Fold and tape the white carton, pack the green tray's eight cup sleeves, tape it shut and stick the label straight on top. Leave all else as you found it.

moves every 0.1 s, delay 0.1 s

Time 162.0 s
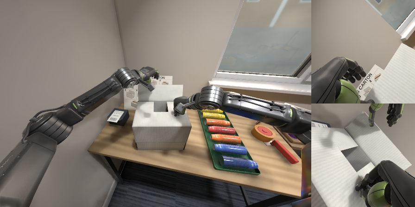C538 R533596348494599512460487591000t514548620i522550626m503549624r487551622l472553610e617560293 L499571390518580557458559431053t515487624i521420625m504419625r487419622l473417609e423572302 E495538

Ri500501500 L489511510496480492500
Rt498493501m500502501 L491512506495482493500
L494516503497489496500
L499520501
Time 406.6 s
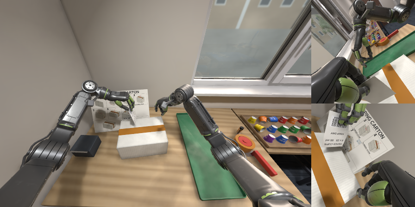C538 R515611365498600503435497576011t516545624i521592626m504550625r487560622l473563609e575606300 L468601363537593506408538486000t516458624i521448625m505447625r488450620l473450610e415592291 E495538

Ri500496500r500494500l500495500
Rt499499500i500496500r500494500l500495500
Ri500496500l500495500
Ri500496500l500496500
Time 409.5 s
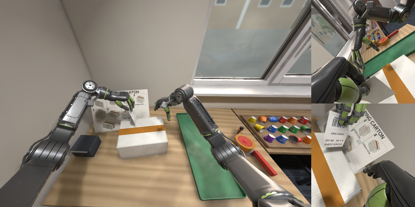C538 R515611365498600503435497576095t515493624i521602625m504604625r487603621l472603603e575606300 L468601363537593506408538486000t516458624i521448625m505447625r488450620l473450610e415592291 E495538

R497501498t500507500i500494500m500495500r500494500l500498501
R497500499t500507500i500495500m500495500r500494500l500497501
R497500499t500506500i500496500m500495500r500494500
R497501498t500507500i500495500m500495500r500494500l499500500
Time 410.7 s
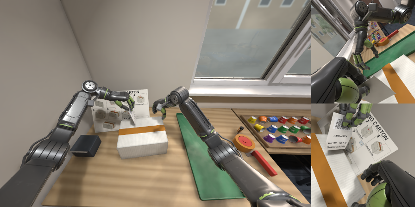C538 R510614365498600503435497576054t515515624i521583625m504585625r487582621l472582609e572607300 L468601363537593506408538486000t516458624i521448625m505447625r488450620l473450610e416592291 E495538

R497500499t500503500i500495500m500495500r500495500l500495500
R497500498t500497500i500495500m500495500r500495500
R498501498i500495500m500495500r500495500l500496500
R498501498i500495500m500495500r500495500l500495500
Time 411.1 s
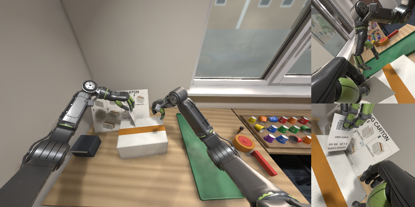C538 R509615364498600503435497576047t515516624i521577625m504579625r487576621l472578609e571607300 L468601363537593506408538486000t516458624i521448625m505447625r488450620l473450610e416592291 E495538

R497501499i500495500m500495500r500495500
R497500499i500495500m500495500r500495500l500495500
R498500499500501501500i500495500m500495500r500495500l500495500
R498500498i500495500m500495500r500495500l500495500
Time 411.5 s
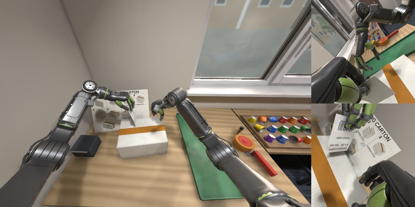C538 R507615364498600503435497576043t515513624i521570625m504572625r487569621l472572609e570607300 L468601363537593506408538486000t516458624i521448625m505447625r488450620l473450610e416592291 E495538

R498501498i500495500m500495500r500495500l500495500
R498501499i500495500m500495500r500495500l500495500
R498500499i500494500m500495500r500495500l500495500
R497500499i500494500m500495500r500495500l500494500
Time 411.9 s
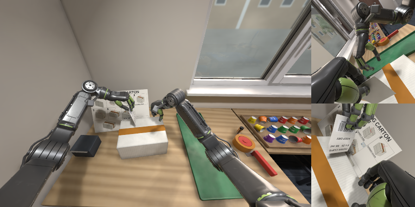C538 R506616364497600502436496577036t515513624i521563626m504565625r487562621l472565609e569608299 L468601363537593506408538486000t516458624i521448625m505447625r488450620l473450610e416592291 E495538

R497500499i500494500m500495500r500495500l500494500
R498500499i500494500m500495500r500495500l500494500
R498500498i500494500m500495500r500495500l500494500
R498500498i500494500m500495500r500495500l500494500
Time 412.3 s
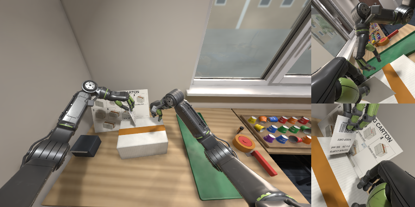C538 R505617364497600503436496577029t515513624i521556626m504559625r487556622l472557609e569608299 L468601363537593506409538486000t516458624i521448625m505447625r488450620l473450610e416592291 E495538

R498500499i500495499m500495500r500495500
R499500499m500495500
Rm500495500
Rt500511499i500498499m500499499
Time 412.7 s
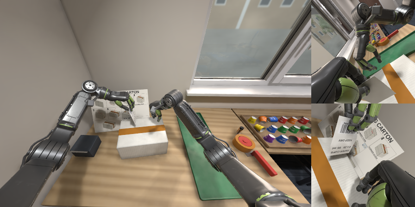C538 R504617364497600503436496577023t515513624i521550625m504553626r487551622l472553609e568608299 L468601363537593506409538486000t516458624i521448625m505447625r488450620l473450610e416592291 E495538

Rt501524497i500491497m500497498
Rt500511500i500500501m500498500
Rt499506501
Rt499503502
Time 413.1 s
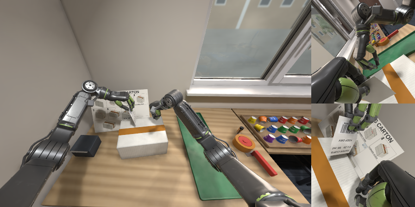C538 R504617364497600503436496577006t515529624i521549625m504550625r487551621l472553609e568608299 L468601363537593506409538486000t516458624i521448625m505447625r488450620l473450610e416592291 E495538

Rt500506501i500501500
Rt500502500i500508500m500512500r500512500l500508500
Rt500487500i500524500m500521500r500525501l500519500
Rr500521500l500518500
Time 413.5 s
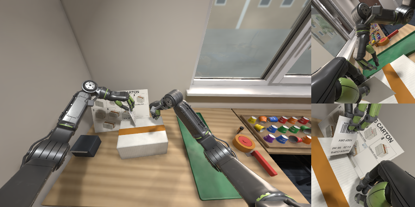C538 R504617364497600503436496577007t515532625i521554625m504556625r487557622l472557610e568608299 L468601363537593506409538486000t516458624i521448625m505447625r488450620l473450610e416592291 E495538

Ri500516500m500514500l500511500
Rl500508499
Rr500501500
Rl500504500
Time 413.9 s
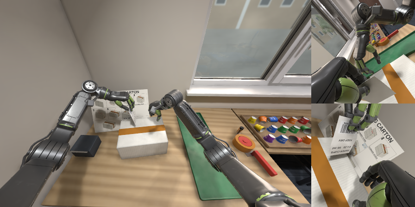C538 R504617364497600503436496577040t515519625i521574626m504574625r487574622l472576609e568608299 L468601363537593506409538486000t516458624i521448625m505447625r488450620l473450610e416592291 E495538

hold
Rt500507500i500494500m500495500r500495500l500494500
Rl500495500
Rt500506500i500494500m500495500r500495500l500495500
Rt500505500i500494500m500495500r500495500l500495500 Lt503488496i499511495m500505497
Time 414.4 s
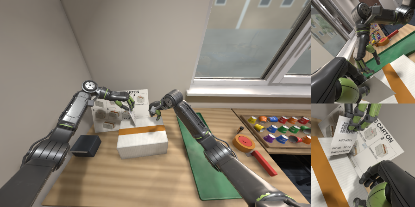C538 R504617364497600503436496577029t515525625i521568626m504570625r487570622l472572609e568608299 L468601363537593506409538486000t516458624i521448625m505447625r488450620l473450610e416592291 E495538

Rt500505500i500494500m500495500r500495500l500495500
Rt500505500i500494500m500495500r500495500l500495500
Rt500505500i500494500m500495500r500495500l500495500
Rt500505500i500494500m500495500r500495500l500495500
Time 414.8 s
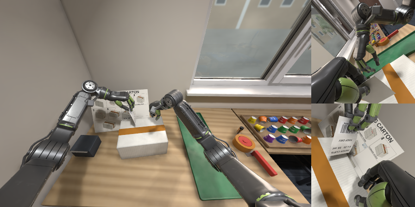C538 R504617364497600503436496577018t515530625i521562626m504564625r487564622l472566609e568608299 L468601363537593506409538486000t516458624i521448625m505447625r488450620l473450610e416592291 E495538

Rt500505500i500494500m500495500r500495500l500495500
Rt500505500i500493500m500495500r500495500l500495500
Rt500505500i500493500m500495500r500495500l500495500
Rt500505500m500495500r500494500l500495500
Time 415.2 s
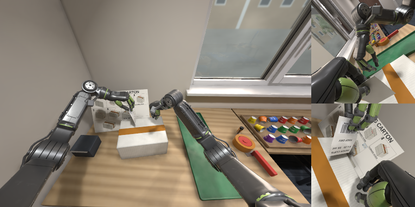C538 R504617364497600503436496577003t515537625i521553626m504557625r487557622l472559609e568608299 L468601363537593506409538486000t516458624i521448625m505447625r488450620l473450610e416592291 E495538

Rt500506500m500495500r500494500l500495500
Rm500495500l500495500
Rt500511497i500494498m500498499
Rt501513495i500493497m500498498
